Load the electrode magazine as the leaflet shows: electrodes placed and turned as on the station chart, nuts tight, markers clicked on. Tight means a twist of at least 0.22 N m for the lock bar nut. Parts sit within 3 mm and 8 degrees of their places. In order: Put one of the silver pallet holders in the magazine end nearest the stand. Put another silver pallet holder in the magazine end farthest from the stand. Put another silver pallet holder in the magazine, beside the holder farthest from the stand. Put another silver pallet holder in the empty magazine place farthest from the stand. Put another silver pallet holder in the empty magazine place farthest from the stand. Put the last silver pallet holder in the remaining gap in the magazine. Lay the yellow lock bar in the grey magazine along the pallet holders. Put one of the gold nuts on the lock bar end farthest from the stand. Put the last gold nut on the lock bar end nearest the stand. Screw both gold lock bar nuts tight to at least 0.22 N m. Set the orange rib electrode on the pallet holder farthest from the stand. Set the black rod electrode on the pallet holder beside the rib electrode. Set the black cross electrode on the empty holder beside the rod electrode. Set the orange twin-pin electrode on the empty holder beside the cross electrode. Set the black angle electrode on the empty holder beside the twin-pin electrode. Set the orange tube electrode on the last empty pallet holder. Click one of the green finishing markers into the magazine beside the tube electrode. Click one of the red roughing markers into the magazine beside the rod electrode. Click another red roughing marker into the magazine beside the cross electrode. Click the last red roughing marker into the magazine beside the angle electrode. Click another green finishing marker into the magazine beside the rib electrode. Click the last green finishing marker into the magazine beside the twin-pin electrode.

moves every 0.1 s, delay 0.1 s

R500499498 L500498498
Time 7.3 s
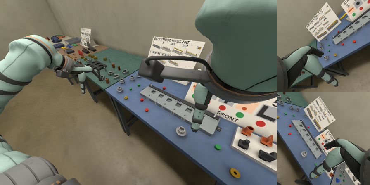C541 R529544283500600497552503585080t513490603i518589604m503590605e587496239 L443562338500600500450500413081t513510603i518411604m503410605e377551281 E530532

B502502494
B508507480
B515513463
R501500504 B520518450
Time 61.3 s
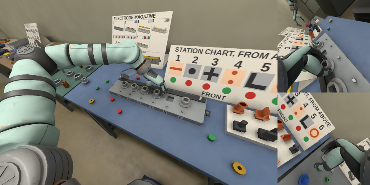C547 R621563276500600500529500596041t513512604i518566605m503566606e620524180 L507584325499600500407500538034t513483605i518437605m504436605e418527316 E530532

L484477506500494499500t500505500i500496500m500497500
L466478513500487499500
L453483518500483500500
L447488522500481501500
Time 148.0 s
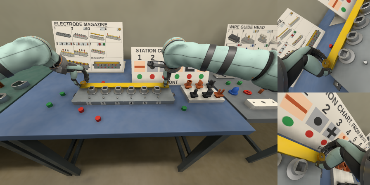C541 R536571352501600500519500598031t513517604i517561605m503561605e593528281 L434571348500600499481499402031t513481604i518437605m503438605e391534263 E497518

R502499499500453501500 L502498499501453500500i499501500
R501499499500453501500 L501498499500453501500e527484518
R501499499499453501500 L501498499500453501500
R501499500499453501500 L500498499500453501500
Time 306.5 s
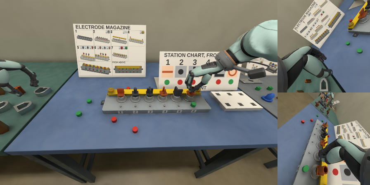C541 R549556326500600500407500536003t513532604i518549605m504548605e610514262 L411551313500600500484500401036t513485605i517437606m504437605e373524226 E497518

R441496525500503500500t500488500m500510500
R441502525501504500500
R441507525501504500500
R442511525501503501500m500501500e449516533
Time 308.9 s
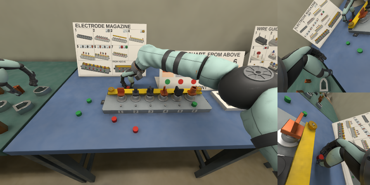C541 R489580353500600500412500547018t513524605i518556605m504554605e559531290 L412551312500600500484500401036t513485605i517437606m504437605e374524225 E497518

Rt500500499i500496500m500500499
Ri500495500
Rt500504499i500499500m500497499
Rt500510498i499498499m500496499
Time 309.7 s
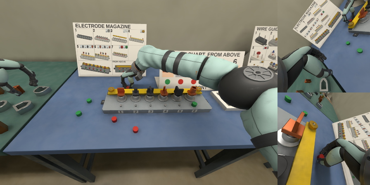C541 R489581353500600500412500547013t513527605i517553606m503553606e559531290 L412551312500600500484500401036t513485605i517437606m504437605e373524225 E497518

R502499498m500495498
hold
hold
hold
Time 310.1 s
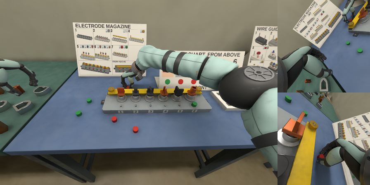C541 R489581353501600500412500547013t513527605i518552605m503552605e560531290 L412551312500600500484500401036t513485605i517437606m504437605e374524225 E497518

R502485497
R503470493500499500500
R506458483500496501500
R509452472500493501500
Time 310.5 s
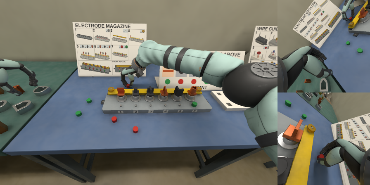C541 R489575352501600500411501546013t513527605i518552605m503552605e561527289 L412551312500600500484500401036t513485605i517437606m504437605e374524225 E497518

R513454461500490500500t500510497m501495498
R515463453500487500500t500511497
R516481448499486500500t500512496i500494498m501494498e533488488
R516499448498486500500m500494498e532496490
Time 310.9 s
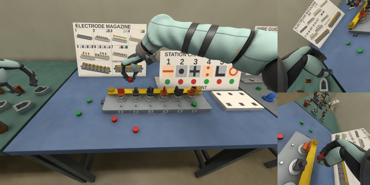C541 R494557337500600502406499533013t513527605i518552605m503553605e574517284 L412551312500600500484500401036t513485605i517437606m504437605e373524225 E497518

R513520459498489500500e526507495
R509536472499492500500
R505537485
R503527494
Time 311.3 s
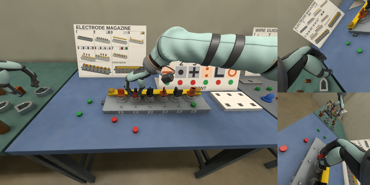C541 R499567319500600501401499517012t513528604i518551605m503553606e587521282 L411552313500600500484500401036t513485605i517437606m504437605e373524226 E497518

R501513497499499500500t499509498i499498500m501493497
R501503498t499507498i499499500
hold
hold
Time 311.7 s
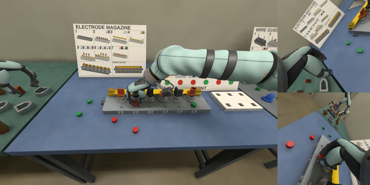C541 R500573318500600500401500516012t513527605i518551605m503553606e587523282 L412551313500600500484500401036t513485605i517437606m504437605e373524225 E497518

R500500498
R500502498
R501503498
R501503499
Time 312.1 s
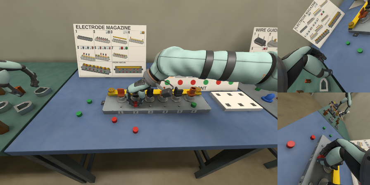C541 R499574318500600500401500516012t513527605i518551605m503553606e587523282 L411552313500600500484500401036t513485605i517437606m504437605e373524225 E497518

R501503499
R501502499t499506499i500499500m500495498
Rt500502500i500499500m500498500
Rt500499500i500501500m500501500
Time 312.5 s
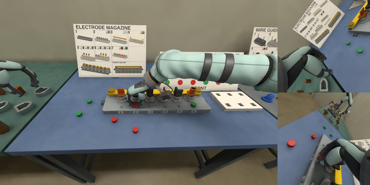C541 R499575318500600500401500516012t513527605i518551605m503553606e587524283 L411551313500600500484500401036t513485605i517437606m504437605e373524226 E497518

Ri500502500m500502500
Rt500498500i500503500m500502500
Rt500498500i500503500m500503500
Rt500495500i500505500m500504500
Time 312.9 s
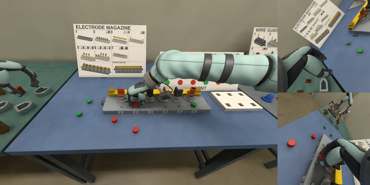C541 R500575318500600500401500516018t513524605i518553605m503556606e587524283 L411552313500600500484500401036t513485605i517437606m504437605e373524225 E497518

Rt500496499i500503500m500503499
Rt500498499i500502500m500501499
hold
R501498499i500501500
R501492500
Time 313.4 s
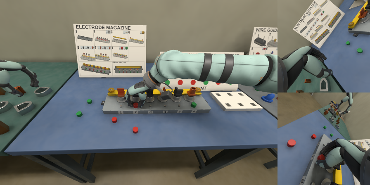C541 R500575318500600500401500516024t513521604i518557605m503558605e588524283 L412551313500600500484500401036t513485605i517437606m504437605e373524225 E497518

R501487501t500502500i500499500m500498500
R501489500t500504500i500497500m500496500
R501493499i500497500m500496500
Rt499503500i500497500m500496500
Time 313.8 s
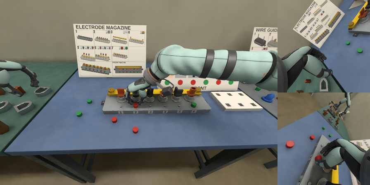C541 R500572319500600500401500516019t513523604i518555605m503555605e587523282 L412551313500600500484500401036t513485605i517437606m504437605e373524225 E497518

Rt499503500i500496500m500496500
R500499499t500503500m500496500
R500500499t500503500i500496500m500496500
R501503499t500503500i500496500m500495500
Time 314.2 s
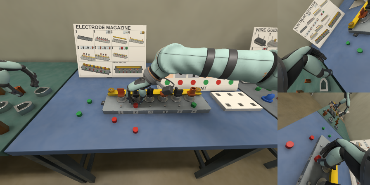C541 R499571319500600500401500516012t513526604i518552605m503551605e587523282 L411551313500600500484500401036t513485605i517437606m504437605e373524225 E497518

R501506499t500503500i500496500m500495500
R501506499t500503500i500496500m500495500
R502507499t500503500i500496500m500496500
R502509499t500499500i500496500m500497501
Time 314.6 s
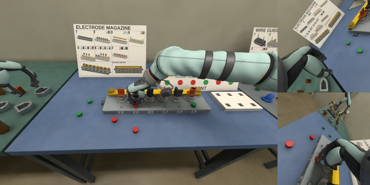C540 R499573319500600501401499516003t512529604i518546605m503544604e587524283 L412552313500600500484500401036t513485605i517437606m504437605e373524226 E497518

R502510499t500501500m500502501
R502510500t501504499i500498499m500502501
R502508500499500499500t501507498i500497498m500501501
R502501500t501508498
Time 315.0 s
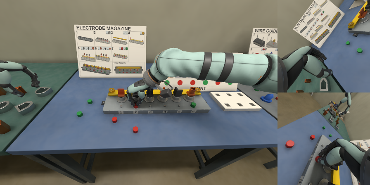C540 R499574320500600501401500516002t512530604i518545605m503543603e587524284 L411552313500600500484500401036t513485605i517437606m504437605e373525227 E497518

R502493500t501509498i499495498m500500501e499496499
R502492499t501510497i499494498e499496499
Rt501506498m500499500e499499500
Rt501505498i500496498
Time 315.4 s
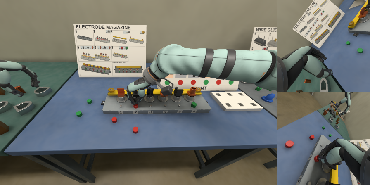C541 R500572319500600500401500516000t513535603i518543604m503543604e587523282 L412552313500600500484500401036t513485605i517437606m504437605e373524225 E497518

Rt501506498i499495498m500498499
hold
hold
R489497491500501500500i500495498
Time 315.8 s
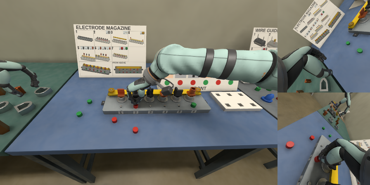C541 R500572319500600500401500516000t512536603i517543604m503542604e587523282 L411552313500600500484500401036t513485605i517437606m504437605e373524226 E497518

R475496481500503500500
R463498473500504500500t501500500i500501500m500504501
R457501470500504501500t501489501i500511501m500512501
R466508476500503501500t500482502i500516501m500514501e472492505
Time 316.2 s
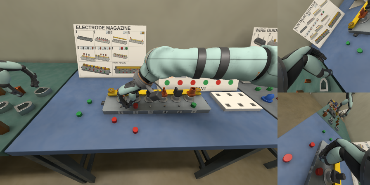C541 R487572310501600500402501520000t512535603i517544605m503544604e577517284 L411552313500600500484500401036t513485605i517437606m504437605e373524226 E497518

R480512485t500483501i500515500m500515500e481497503
R492508492i500509500m500510500
hold
hold
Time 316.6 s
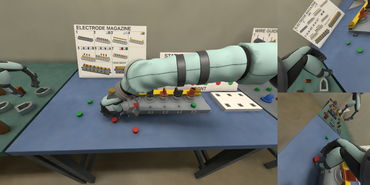C540 R479576305500600500402500522029t513518604i517560605m503560605e572516284 L412552313500600500484500401036t513485605i517437606m504437605e374524226 E497518

hold
R501504499
R501509499t500503500i500498500m500498500
R502510499500501500500t500505500i500495500m500496500
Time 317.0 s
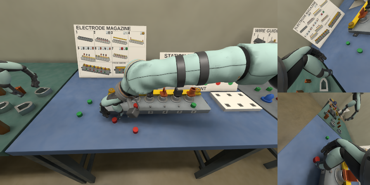C540 R479578305500600500402500522032t513517604i517561605m503562605e572517285 L412552313500600500484500401036t513485605i517437606m504437605e374524226 E497518

R502509499m500496500
R501507498t500504500i500495500m500496500
R501504499t500503500i500495500m500496500
Rt500503500i500495500m500496500
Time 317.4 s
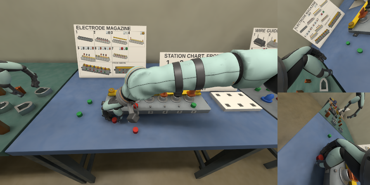C540 R479582305500600500403500523021t513522604i517555605m503557605e571519285 L412552313500600500484500401036t513485605i517437606m504437605e373524226 E497518

Rt500503500i500495500m500496500
Rt500503500i500495500m500496500
Rt500499500i500499500m500495500
Rm500498500
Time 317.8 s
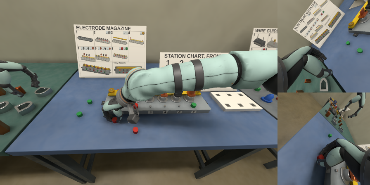C540 R479582305500600500403500523015t513524604i517551606m503552605e571519285 L412552313500600500484500401036t513485605i517437606m504437605e373524226 E497518

Rt500505499i500496499m501500500
Rt501510498i500493498m501500499
Rt500508498i500495498m500500499
R501497499t501508498i500495498m500498499
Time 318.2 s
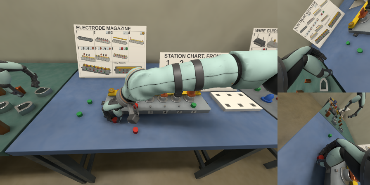C540 R479582305500600500403500523014t513524604i518549605m504552605e571519285 L412552313500600500484500401036t513485605i517437606m504437605e373524226 E497518

R504487500
R510476502500499500500
R525471508500498500500
R540471514500498500500t501508498i499494498
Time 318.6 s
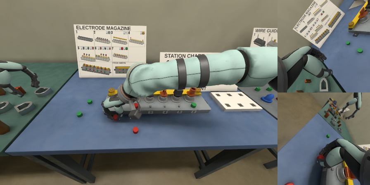C540 R481577306500600500403500522013t513525604i518549605m504552605e574517284 L412552313500600500484500401036t513485605i517437606m504437605e374524226 E497518

R549477518500497500500t501509498m500497499
R552485519500497500500t501510498i499493498e534508488
R550496519500497500500
R545505517t501510497
